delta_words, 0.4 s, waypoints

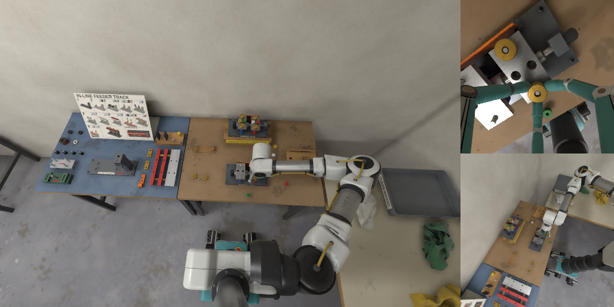R 131 1077 401, 0 100 0, 39 0 -92, 22, tips 0 -17 199, 16 9 199, -14 9 199. Base. Camera 1172, 0 89 45, 100 0 0

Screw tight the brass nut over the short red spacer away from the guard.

R up 1 cw 60 close 15t500516494i479489491m520487491 B500499500
